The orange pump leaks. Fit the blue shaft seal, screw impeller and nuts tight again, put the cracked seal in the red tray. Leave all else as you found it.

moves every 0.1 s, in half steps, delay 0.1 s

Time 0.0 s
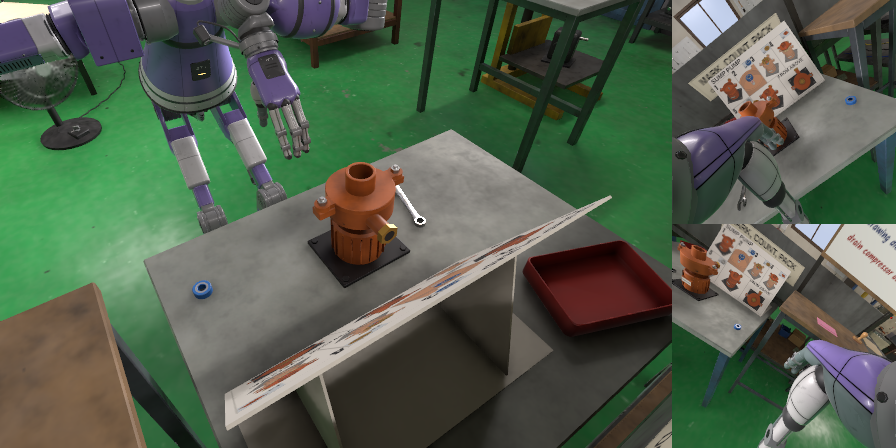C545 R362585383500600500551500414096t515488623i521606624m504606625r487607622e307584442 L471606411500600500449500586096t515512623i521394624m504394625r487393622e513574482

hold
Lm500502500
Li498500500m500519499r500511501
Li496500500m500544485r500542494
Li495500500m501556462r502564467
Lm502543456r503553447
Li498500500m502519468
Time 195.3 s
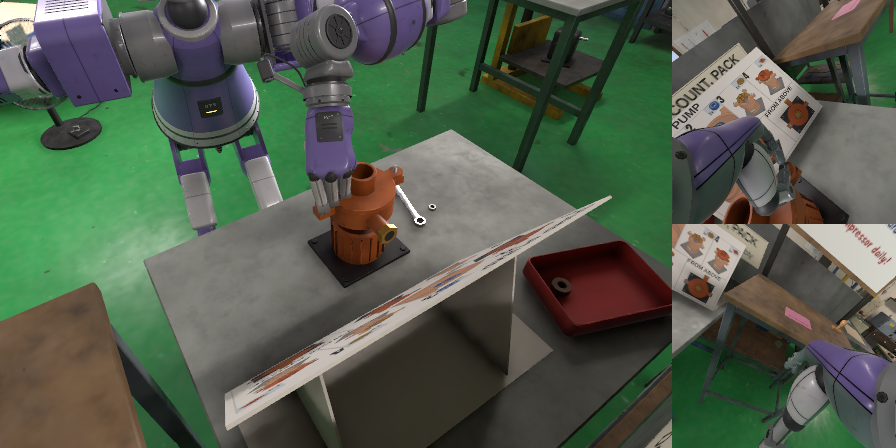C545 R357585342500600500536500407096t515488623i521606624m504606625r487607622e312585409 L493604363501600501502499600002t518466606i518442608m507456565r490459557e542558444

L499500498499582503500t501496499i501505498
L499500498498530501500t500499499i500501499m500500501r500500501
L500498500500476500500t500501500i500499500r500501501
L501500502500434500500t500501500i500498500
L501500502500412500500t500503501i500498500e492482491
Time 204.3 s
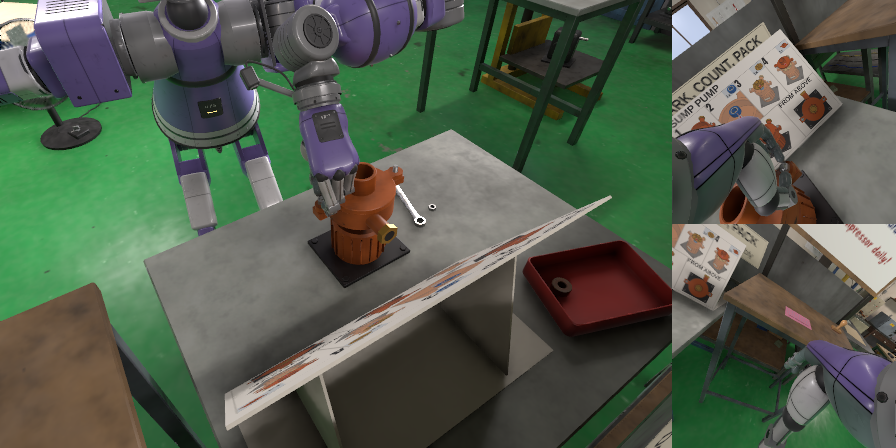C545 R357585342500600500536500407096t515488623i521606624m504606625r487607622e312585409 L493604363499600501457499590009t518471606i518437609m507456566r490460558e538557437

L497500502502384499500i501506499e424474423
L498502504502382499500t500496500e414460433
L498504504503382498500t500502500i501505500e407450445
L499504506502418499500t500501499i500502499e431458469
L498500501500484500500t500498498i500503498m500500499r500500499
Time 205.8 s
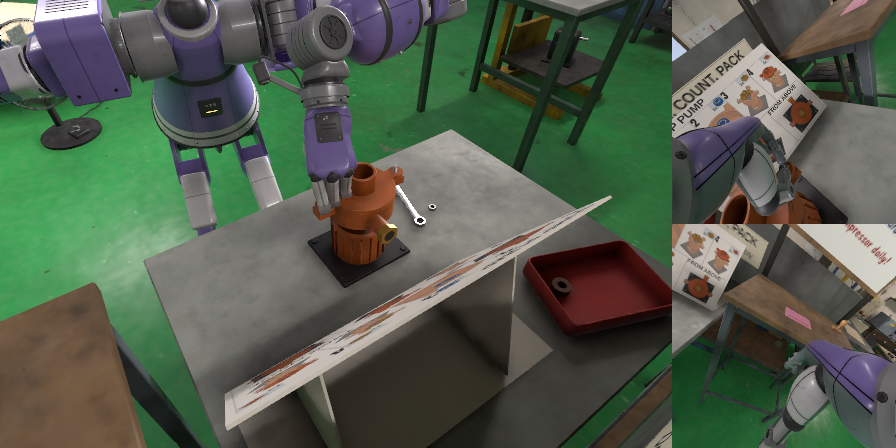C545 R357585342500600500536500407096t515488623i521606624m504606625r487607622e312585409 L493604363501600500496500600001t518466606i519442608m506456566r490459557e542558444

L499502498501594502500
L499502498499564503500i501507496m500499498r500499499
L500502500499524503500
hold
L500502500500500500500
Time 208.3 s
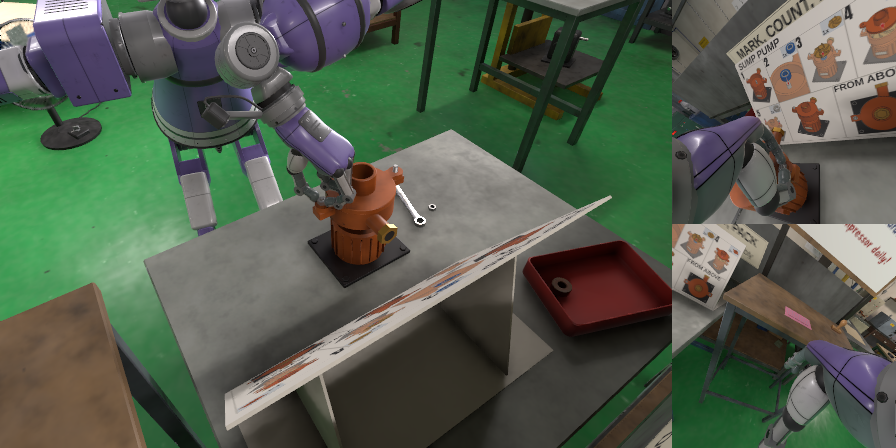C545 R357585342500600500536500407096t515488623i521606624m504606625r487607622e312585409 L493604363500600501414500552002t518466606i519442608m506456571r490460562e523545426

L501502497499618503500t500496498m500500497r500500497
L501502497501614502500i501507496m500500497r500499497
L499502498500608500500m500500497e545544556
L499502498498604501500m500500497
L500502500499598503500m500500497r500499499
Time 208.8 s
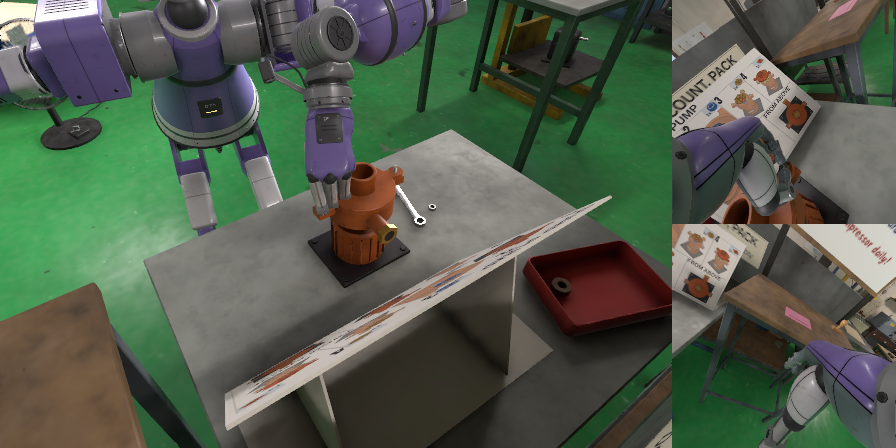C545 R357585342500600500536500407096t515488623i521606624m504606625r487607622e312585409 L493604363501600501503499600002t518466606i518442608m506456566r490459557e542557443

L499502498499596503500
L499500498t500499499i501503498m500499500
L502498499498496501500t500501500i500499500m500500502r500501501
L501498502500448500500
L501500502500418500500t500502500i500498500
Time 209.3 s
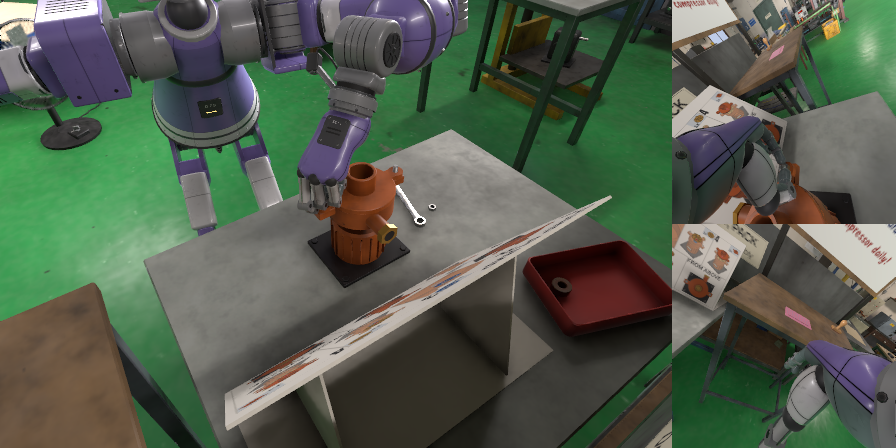C545 R357585342500600500536500407096t515488623i521606624m504606625r487607622e312585409 L493604362500600500543500590002t519466606i518442608m506456565r490459557e544564446

L501500502500404500500t500503500i500498500e487480480
L501500502500394500500t500504500i500496500
L498500501500384500500t500502500i499496500
L498500501500384500500i499496500m500500501
L499500503500384500500t499495501i500505500m500500509r500500508e434466424
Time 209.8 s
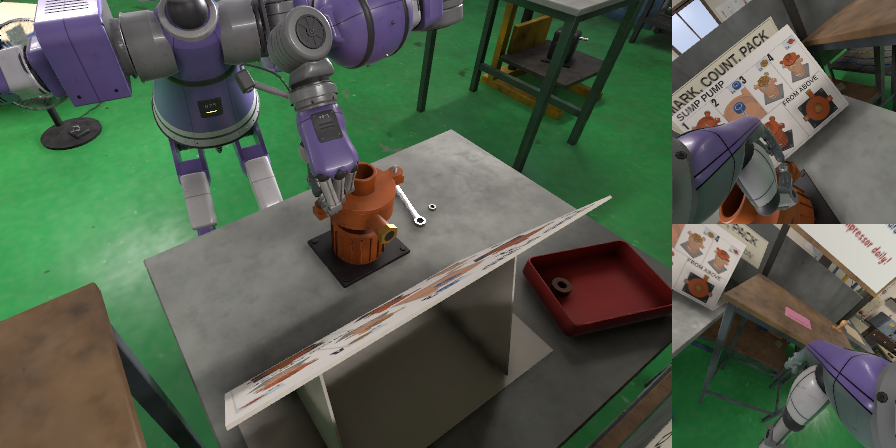C545 R357585342500600500536500407096t515488623i521606624m504606625r487607622e312585409 L493604363499600500451500587009t518470606i518437608m506456566r490459558e539558438

L499500503502382499500i501505500
L497500502502382499500i501505499r500500507e415466427
L497504502503384498500t500502500i501506500e409452443
L500504507502406499500i500501499e420450464
L499500503500470500500t500500498i500502499m500500499
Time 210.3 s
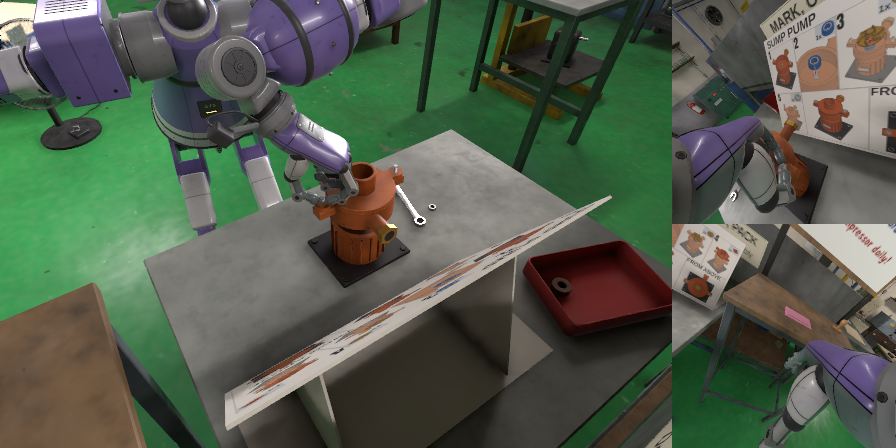C545 R357585342500600500536500407096t515488623i521606624m504606625r487607622e312585409 L493604363500600500400500499003t517468607i519442608m506456574r490460566e518548420

L500500500500534500500t500496498i500504497m500500497r500500497
L502500499500582500500t501495498
L502500499500606500500t501495499i501505498m500500497r500500497
L502500499500614500500t500495498i501506497m500500497r500500497e583530565
L503502498501616502500m500500497r500500497
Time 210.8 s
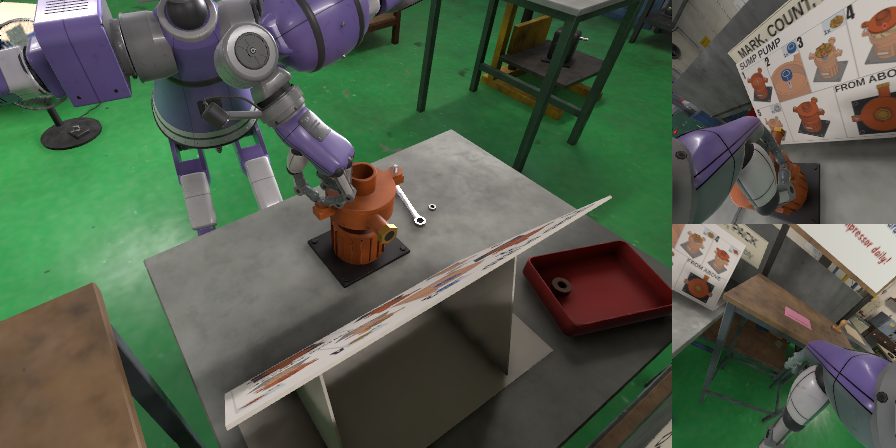C545 R357585342500600500536500407096t515488623i521606624m504606625r487607622e312585409 L493604363501600500414500550002t518466606i518442608m506456571r490460562e523545426

L501502497501618502500t500495498i501508497m500500497r500500497
L501502497498614501500m500500497r500499497
L499502498498608501500m500500497
L499502498500604500500
L499504498501602502500m500500497r500499499e521536524
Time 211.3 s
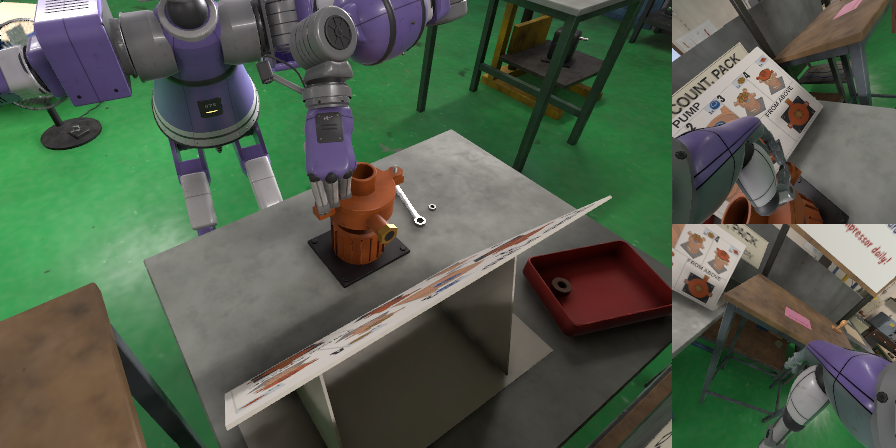C545 R357585342500600500536500407096t515488623i521606624m504606625r487607622e312585409 L493604363501600500501500600002t518466606i518442608m506456566r490459558e541557443

L499504498499596503500i501507496
L500502500499558503500t500498499i500503498m500500499
L500500500499504503500t500501500i500499500m500500502r500501501
L500500500500452500500
L501500502502420499500t500502500i500498500
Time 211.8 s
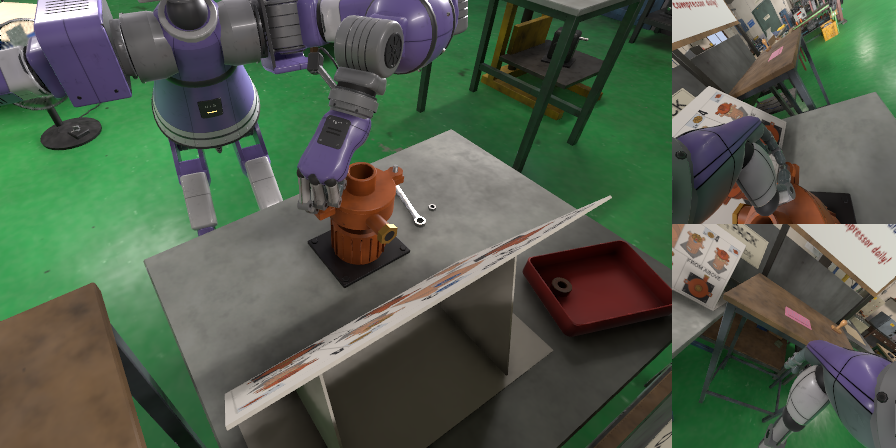C545 R357585342500600500536500407096t515488623i521606624m504606625r487607622e312585409 L493604362500600500544500590002t517467606i518442608m506456565r490459557e544564446

L501500502500404500500t500503500i500498500e488488479
L501500502500392500500t500504500i499497500
L501500502500388500500i499496500
L499500503499384498500t500501500e443456430
L498500501499384498500t500496500i501505499m500500508r500500508
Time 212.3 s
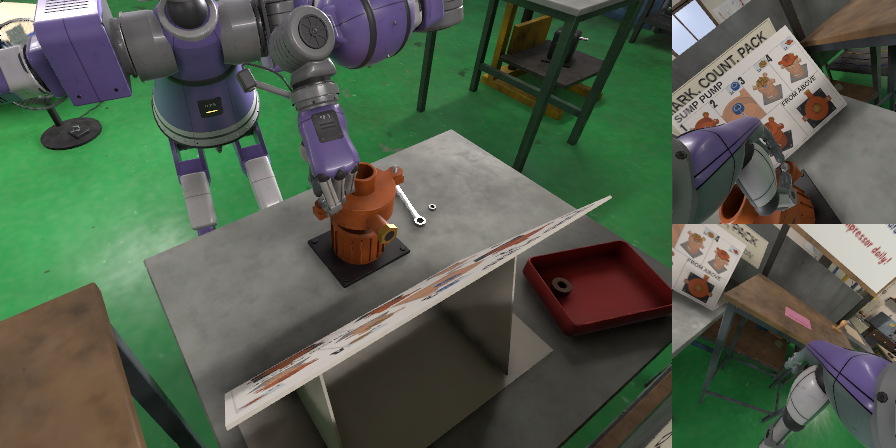C545 R357585342500600500536500407096t515488623i521606624m504606625r487607622e312585409 L493604363499600500453499589009t517471606i518437609m506456566r490459558e539558438

L498498501502380499500t500495500
L497500502502384499500e416470426
L495504503502382499500i500505500e409454441
L498506508502398499500t500501499i500502499e418452461
L498502504500442500500t500499498i500503498m500500499r500500499
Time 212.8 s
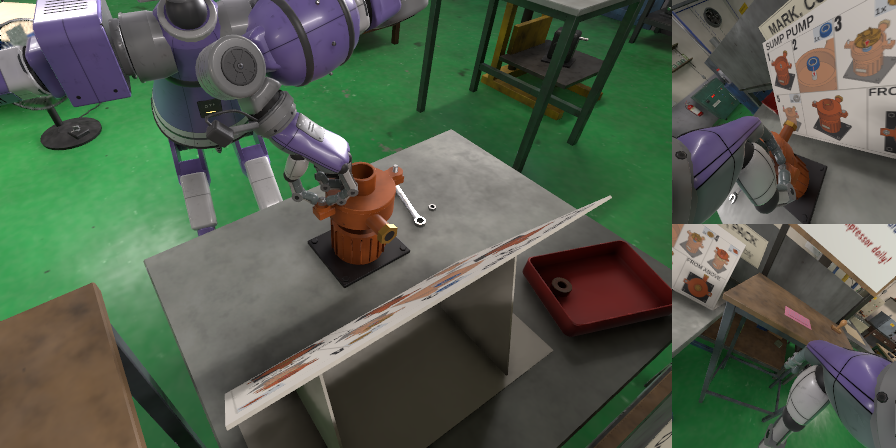C545 R357585342500600500536500407096t515488623i521606624m504606625r487607622e312585409 L493604363500600500400500500002t517467606i518442608m506456574r490460566e519548420

L498500501t500496498i501505497m500500497r500500497
Lt501495498i501506496
Lt501496499i501505497m500500497r500500497
L500500500500506500500t500499500i501504499m500500497r500500497
L500500500500522500500m500500497
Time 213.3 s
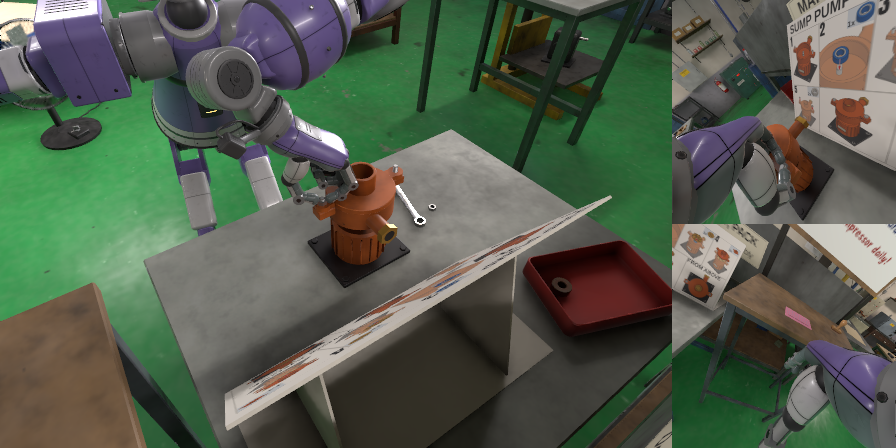C545 R357585342500600500536500407096t515488623i521606624m504606625r487607622e312585409 L492604364500600500401500484002t518466606i518442608m507456571r490460562e513545417

L502500499500548500500i501504498m500500497r500499498e523490523
L503502498500580500500
L503502498500606500500r500499499
L502502499501614502500t500498499i501505498m500500499e584532564
L501502497501614502500i501505497m500500498r500499499e590562565
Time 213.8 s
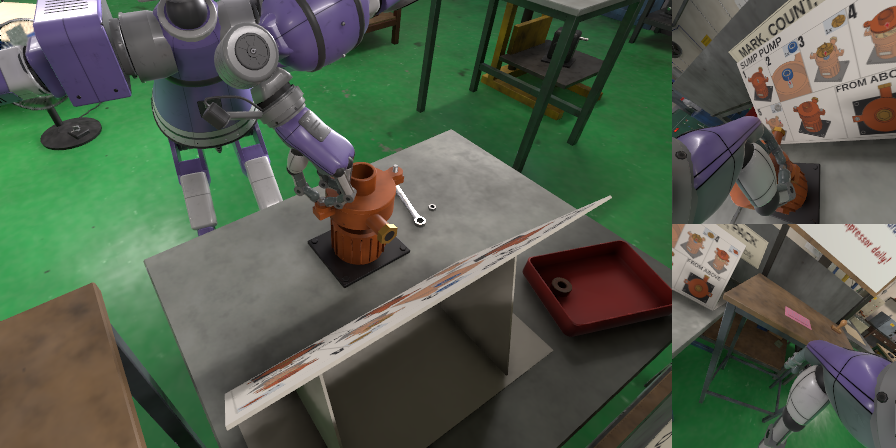C545 R357585342500600500536500407096t515488623i521606624m504606625r487607622e312585409 L493604363500600500413500550002t518466606i519442608m507456567r490459559e523544426

L501502497500614500500t500497498i501506497m500500497r500499498
L501502497500614500500t500496498
L499502498498610501500i501507497m500499498r500499498
L499502498499604503500i501507496e533536545
L499502498501600502500m500499499
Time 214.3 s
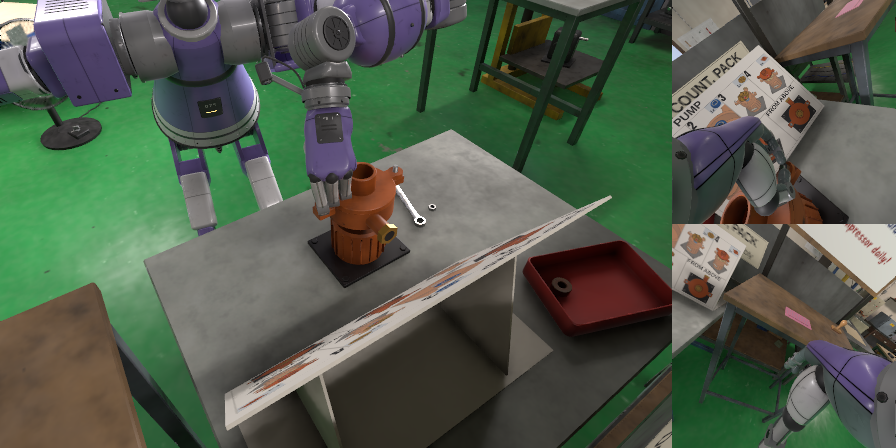C545 R357585342500600500536500407096t515488623i521606624m504606625r487607622e312585409 L493604363501600500500500600002t518466606i519442608m507455564r490457557e542559443

L499502498501596502500r500500499
L499500498499566503500t500498499i500504498
L500498500498508501500t501500500i501500500r500500501
L501498502500456500500t500501500i500499500r500500501
L501500502500422500500t500502500i500498500
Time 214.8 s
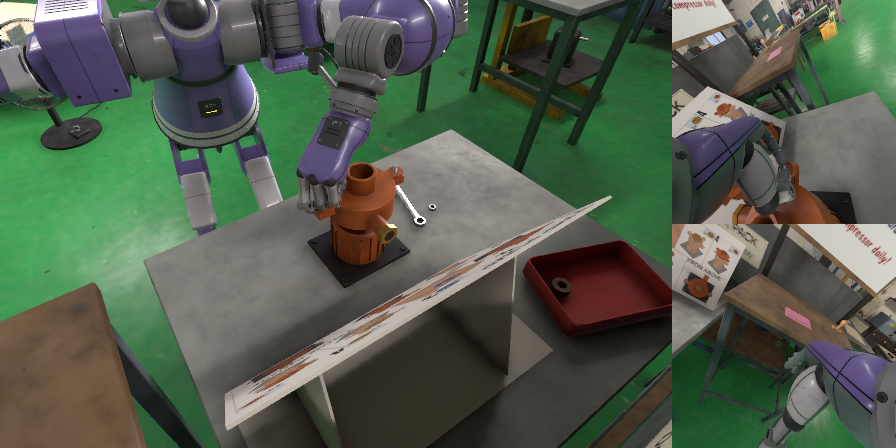C545 R357585342500600500536500407096t515488623i521606624m504606625r487607622e312585409 L493604362500600500546500589002t518466606i519442608m507455563r490457556e544565445

L501500502500406500500t500503500i500497500
L501500502500396500500t500504500i500497500
L501500502500390500500t500502500i500496500
L498500501499386498500m500501504r500501502
L498498501499382498500t500497500i500504499m500502511r500503509
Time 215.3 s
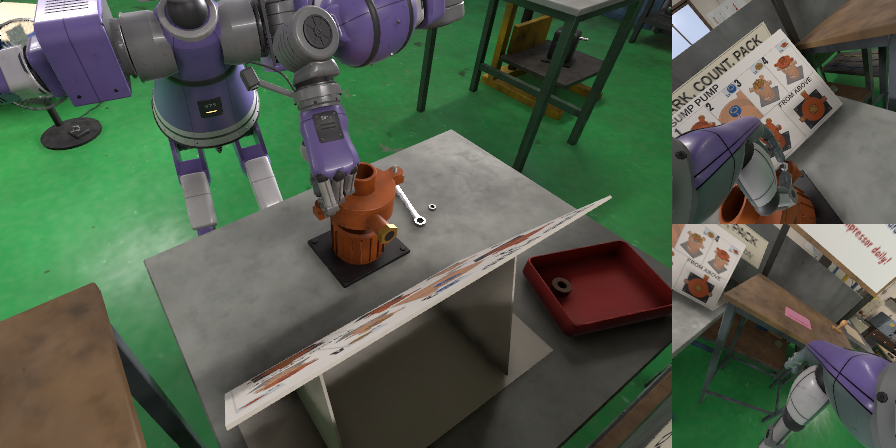C545 R357585342500600500536500407096t515488623i521606624m504606625r487607622e312585409 L493604363499600500457499590009t518470606i519437608m507455563r490457557e540557440

L498500501502382499500t500495500e426472420
L497502502502384499500i500506499e420468428
L497502502502384499500t500496500i500505500e411456440
L500504507503392498500t500502500i500501500e415454456
L499500506501450497500t500500499i500502499m500500499r500499500e453466484
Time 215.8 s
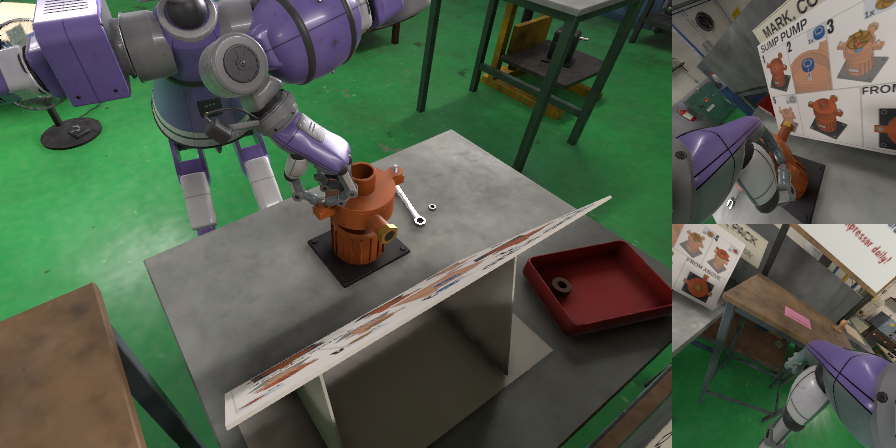C545 R357585342500600500536500407096t515488623i521606624m504606625r487607622e312585409 L493604363499600500400499503001t518466607i518442608m507457574r490460566e520548420

L500500500500518500500t500497497i501504497m500500497r500500497
L502500499501570502500t500496498
L502500499500602500500t500498499i500503498m500500497r500500497
L502500499500616500500t500497499i501504498m500500497r500500497e583526565
L503500498500618500500m500500497r500500497
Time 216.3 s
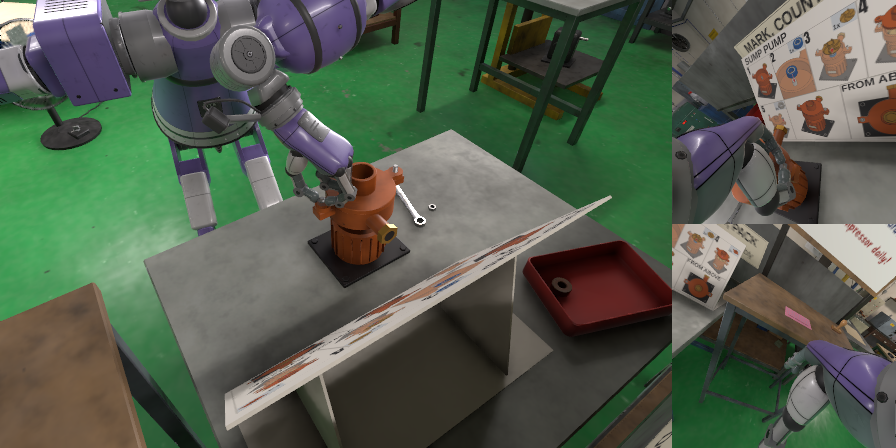C545 R357585342500600500536500407096t515488623i521606624m504606625r487607622e312585409 L493604363500600500410500545001t518466605i518442608m507457571r490460561e522544425

L502502496499618503500t500495498i501507497m500500497r500500497
L501502497498616501500m500500497r500499497
L501502497498610501500m500500497r500499498
L499502498500606500500m500500497r500499498
L499502498500600500500
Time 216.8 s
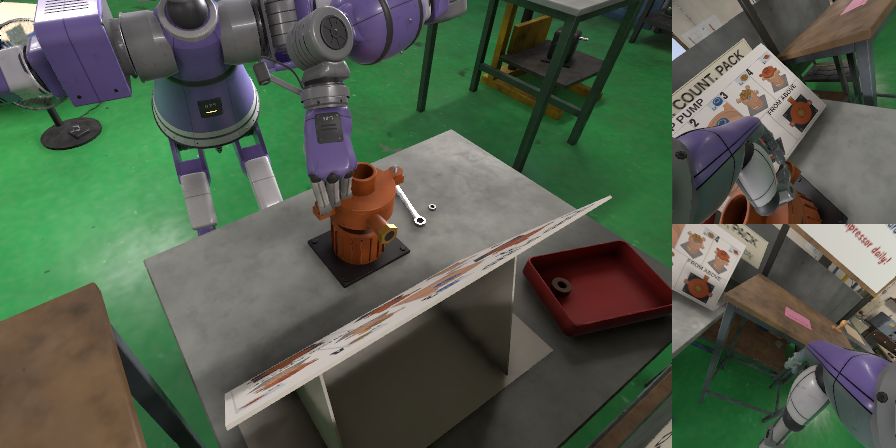C545 R357585342500600500536500407096t515488623i521606624m504606625r487607622e312585409 L493604363500600501495499600001t518466606i518442608m507457566r490459558e541556443

L499502498499598503500m500499498r500499499
L499500498499576503500t501497498i501504498
L500500500498520501500t500499500i500501500m500500501r500500501
L500498500500466500500t500501500i500499500r500501501
L501498502500430500500t500502500i500498500
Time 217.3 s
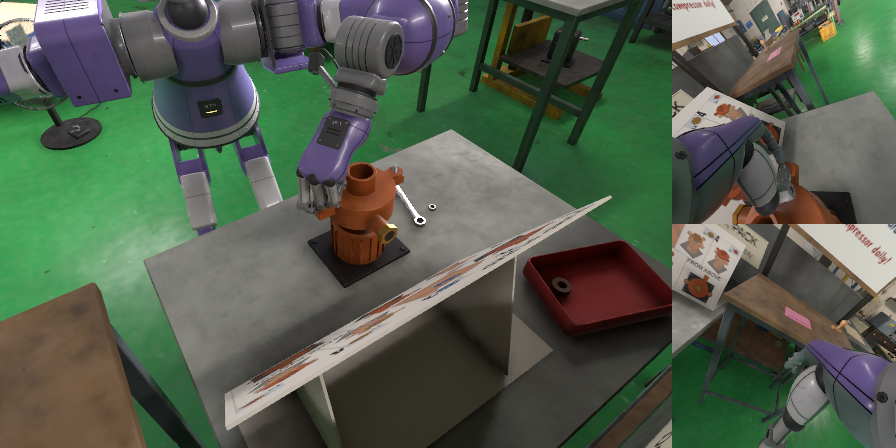C545 R357585342500600500536500407096t515488623i521606624m504606625r487607622e312585409 L493604362500600500547500588002t518466606i518442608m507456564r490458557e544565446

L501500502500408500500t500503500i500497500
L501500502500398500500t500504500i500497500e478476467
L501500502500392500500t500502500i499497500
L500500500500388500500i499497500m500500504r500500504
L498498501499382498500t500499501i500502500m499500509r500501509e436460423
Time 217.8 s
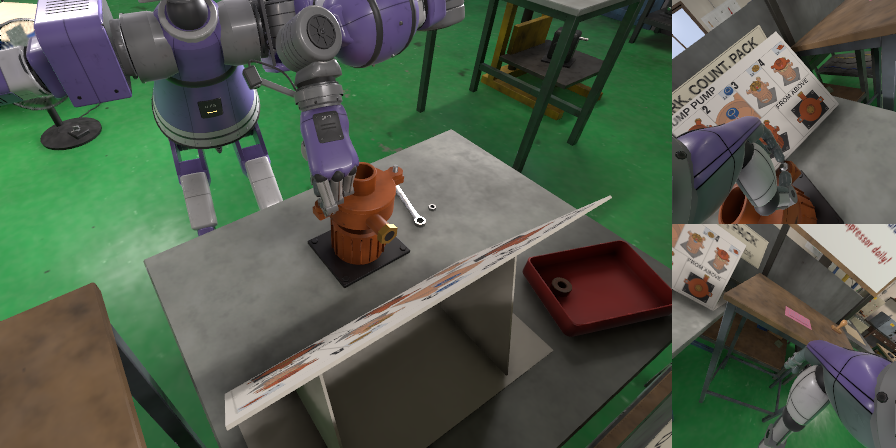C545 R357585342500600500536500407096t515488623i521606624m504606625r487607622e312585409 L493604363499600501461499592007t518470606i518438608m507456565r490459558e540558440

L499500503501382497500t500496501i501505500
L498500501501382497500t500495500r500500505e420470424
L497502502502384499500i501505500e414460437
L499502506503386498500t500502500i501505500e409452451
L499502506502420499500t500501499i500503498e435464472
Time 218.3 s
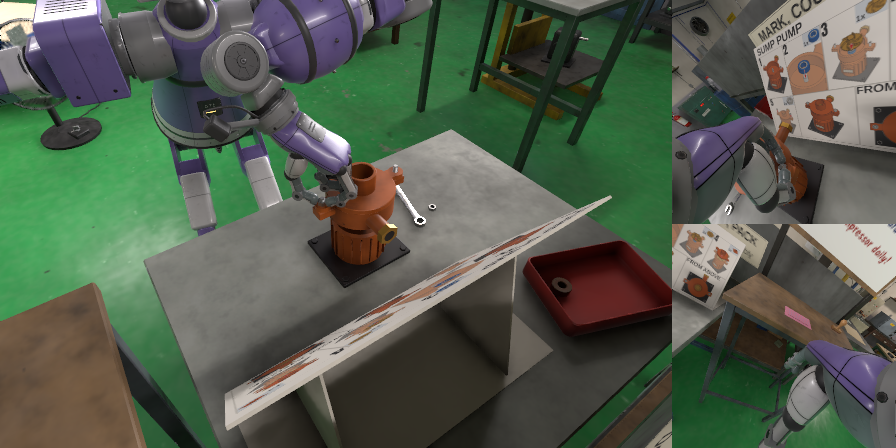C545 R357585342500600500536500407096t515488623i521606624m504606625r487607622e312585409 L492604363499600500400499508002t518466607i519441609m506457574r490460566e521549421

L498500501499470498500t500497498i500503497m500500498r500500498
Lt500494497i500505496m501500497r500500497
L498500501500500500500t500496498
Lt500498499i501504498m500500497r500500497
L500500500501502502500m500500497r500500497
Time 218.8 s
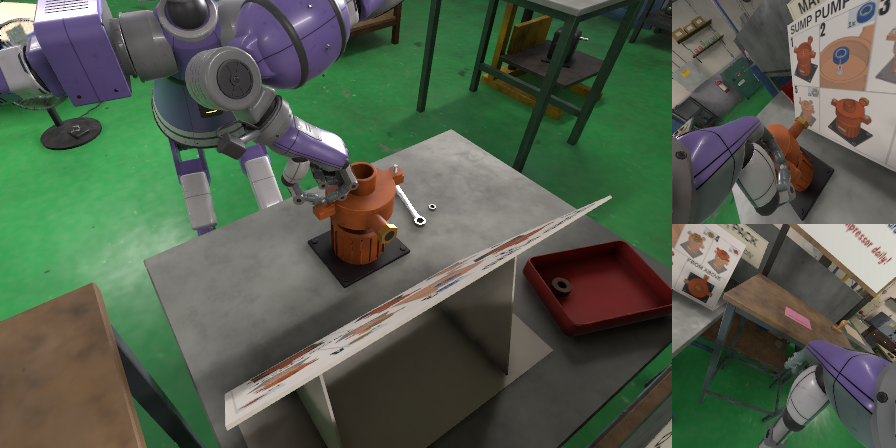C545 R357585342500600500536500407096t515488623i521606624m504606625r487607622e312585409 L492604364500600500401500483001t518466606i518442608m507457571r490460563e512544417

L500500500500530500500t500496498i501507497m500500497
L502500499500564500500t500494497i501508496m500500497r500500497
L502502499500580500500t500493497i502509495m500500497e548494542
L502502499500584500500t500491496i502511494m500500497r500499497
L501502497500586500500t500489495i503512493m500500497
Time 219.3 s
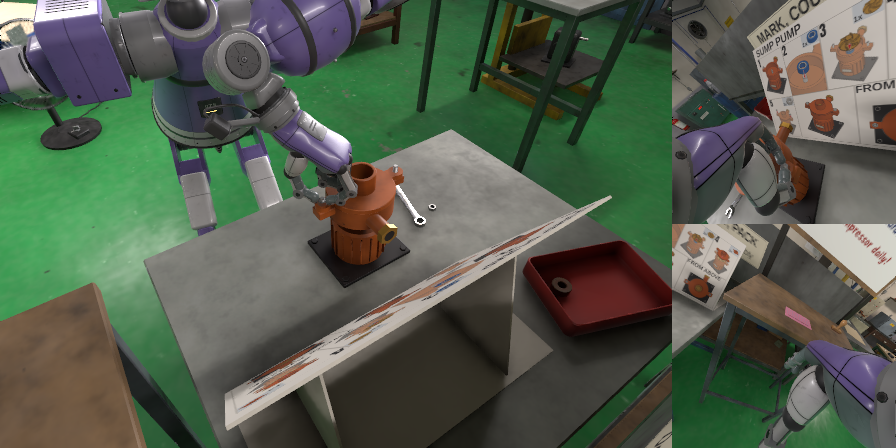C545 R357585342500600500536500407096t515488623i521606624m504606625r487607622e312585409 L493604364500600500404500529001t519466606i519442608m507456566r490460559e519544423

L501502497500586500500t500487494i503514492r500499498e571544548
L501502497500586500500t501486492i502515491m500499498r500499498e573562547
L502502499501586502500t502484491i498515490
L503504501501584502500m500499499r500499499
L503504501500584500500r500499499
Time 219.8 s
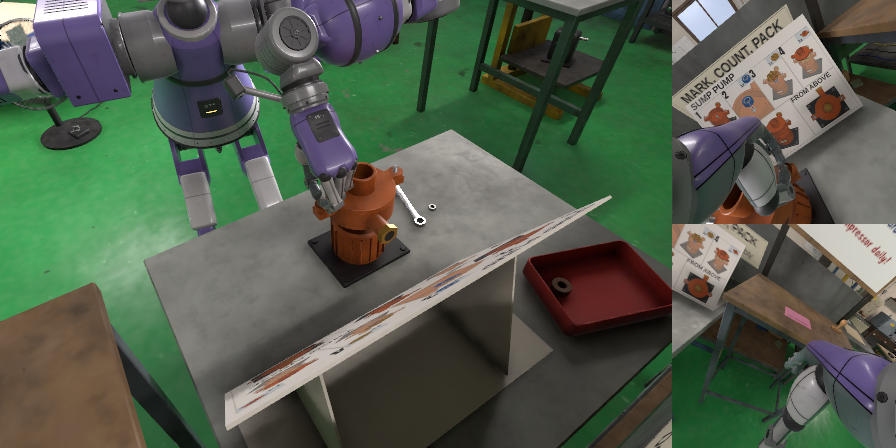C545 R357585342500600500536500407096t515488623i521606624m504606625r487607622e312585409 L493604363500600500455500589002t518466607i518442609m507455563r490458556e536553436

L503504501500556500500t501483490
L503504501500522500500
hold
hold
Lt498486492i503515491
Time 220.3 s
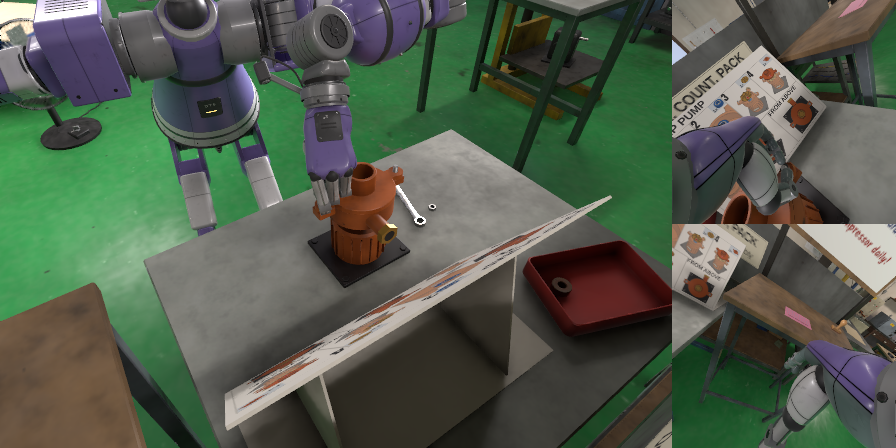C545 R357585342500600500536500407096t515488623i521606624m504606625r487607622e312585409 L493604363501600499487501599003t521467607i518442609m507455563r490457555e542558443

L500504500501498502500t499494497i501507497
Lt500501500i500499500
hold
L501504502t500502500i500498500
Lt500503500i499497500
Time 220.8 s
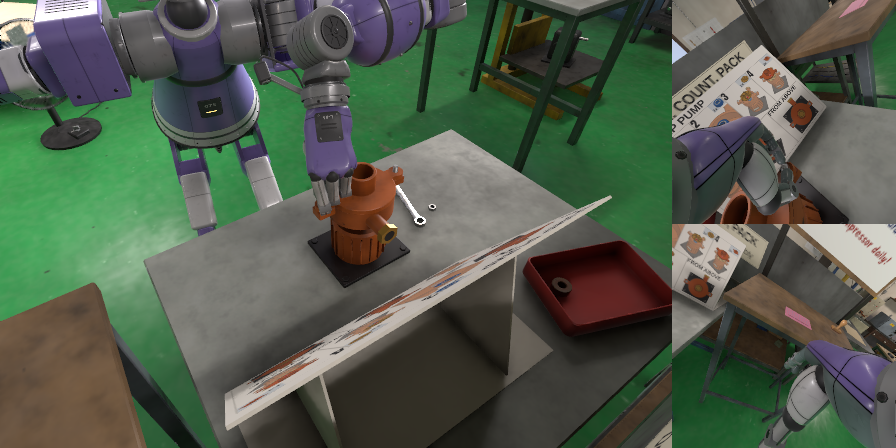C545 R357585342500600500536500407096t515488623i521606624m504606625r487607622e312585409 L493604363501600500487501599004t521467607i518441609m507455563r490457555e542559443

Lt500505500i499494500m500500501r500500501
Lt498503500i499493499m500501505r500502505
Li500496499m500500506r500502507
Lt497500500m500500506r500502508
Lm500500506
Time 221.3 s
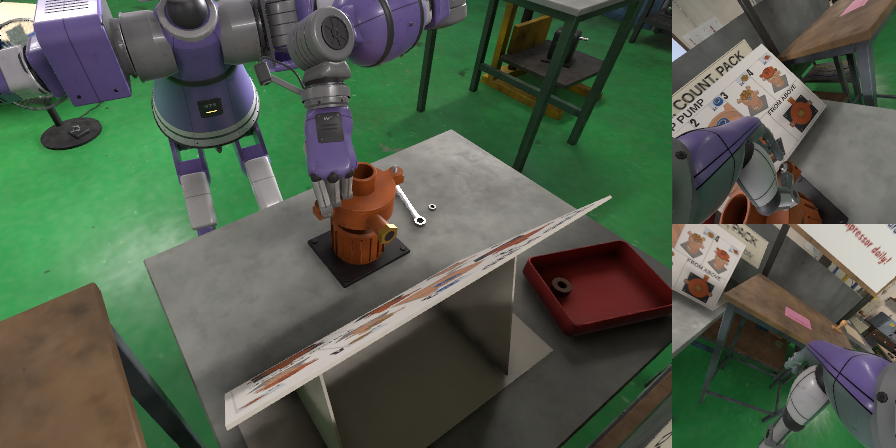C545 R357585342500600500536500407096t515488623i521606624m504606625r487607622e312585409 L493604363500600500487500599011t519471607i517434608m507456568r490459561e542559443

L500496500m500501505r500500504e497488502
L500490500r500500502e497488502
L500480500
L500472500t500501500i500499500m500500501
L501462502
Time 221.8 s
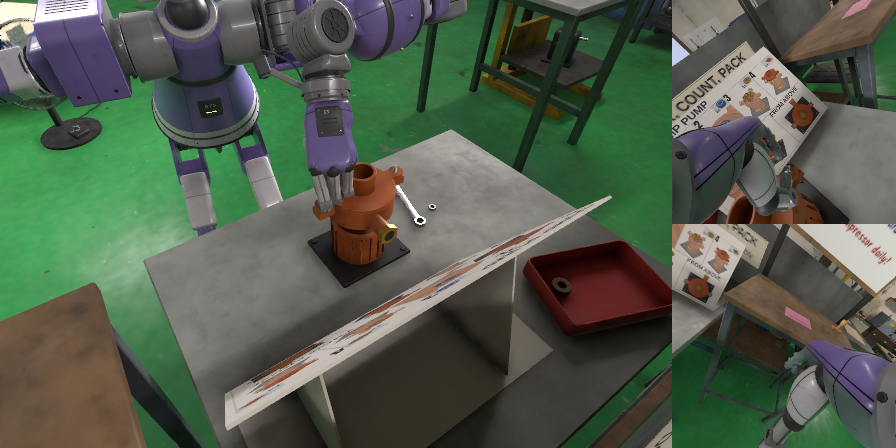C545 R357585342500600500536500407096t515488623i521606624m504606625r487607622e312585409 L493601363500600500486500599011t518471607i518434608m507457574r490460566e541557443

L505454504
L528456517500494500500e509500520
L558470536500486500500e522512543
L575488551501482502500
L583498555500480500500
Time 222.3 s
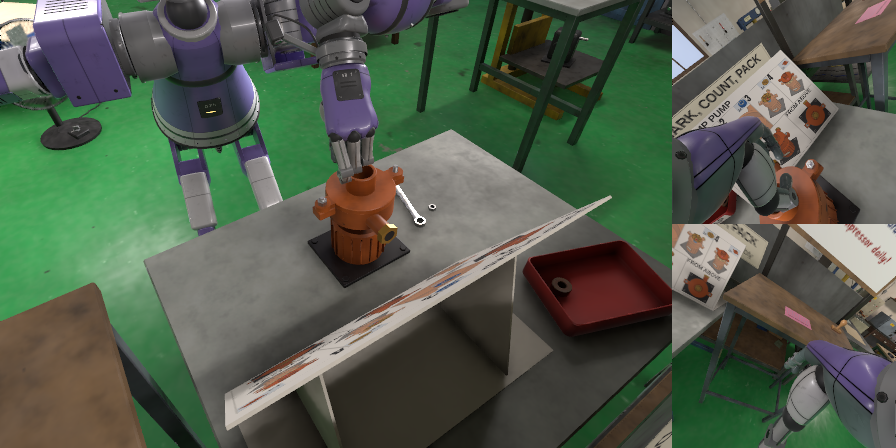C545 R357585342500600500536500407096t515488623i521606624m504606625r487607622e312585409 L502591368500600500480500598012t518472607i518433608m507457574r490460566e543556449

L585506554502480499500e527534569
L586506555502480499500e523542566
L586508555502478499500e517534568
L587508557500478500500e512528574
L585508554500480500500e508528572
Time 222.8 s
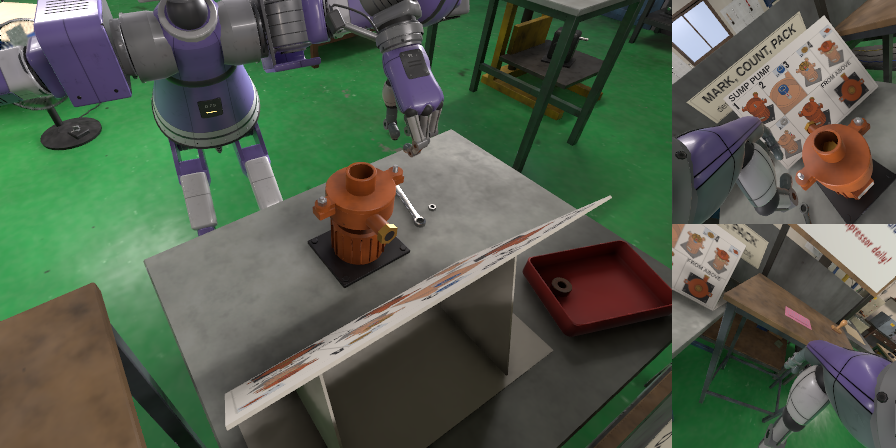C545 R357585342500600500536500407096t515488623i521606624m504606625r487607622e312585409 L525593383500600500461500592012t518472607i518433608m507457574r490460566e550565468

L585514554502480499500e504528570
L576536548502482499500
L560560539500486500500
L538584525500490500500
L514594510
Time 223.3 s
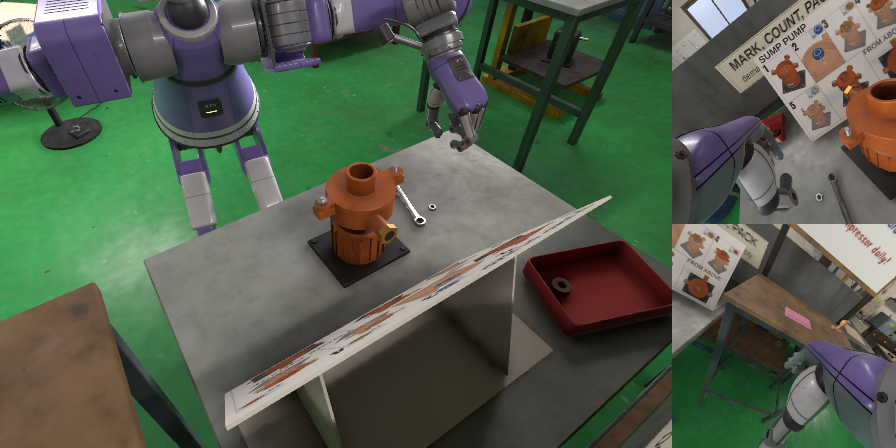C545 R357585342500600500536500407096t515488623i521606624m504606625r487607622e312585409 L545603396500600499447500585012t518472607i518433608m507457574r490460566e551573487

L501594502
L500586500
L500568500
L500548500500500500500
L500526500
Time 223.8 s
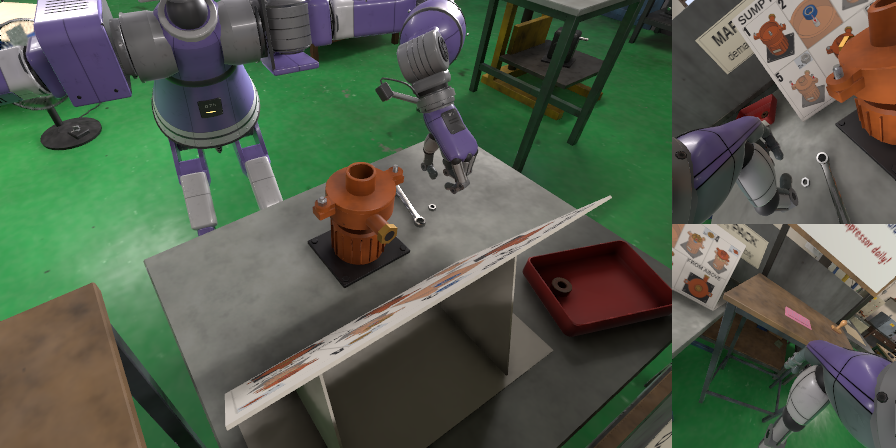C545 R357585342500600500536500407096t515488623i521606624m504606625r487607622e312585409 L545625397500600500446500584012t518472607i518433608m507457574r490460566e550579491

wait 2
L500500500
hold
L497514499
L496528501500502500500
L496534501
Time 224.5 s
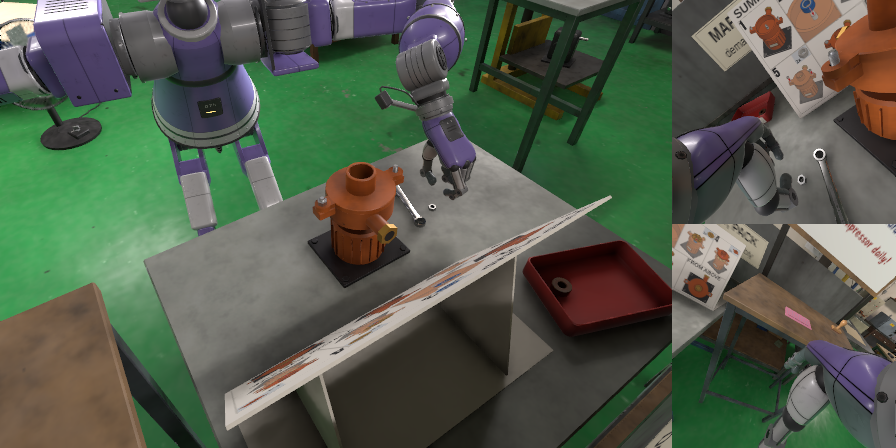C545 R357585342500600500536500407096t515488623i521606624m504606625r487607622e312585409 L545628397500600500446500584012t518472607i518433608m507457574r490460566e550580491

L496534501500502500500
L496532501500502500500
L498528501
L500522500
L500518500
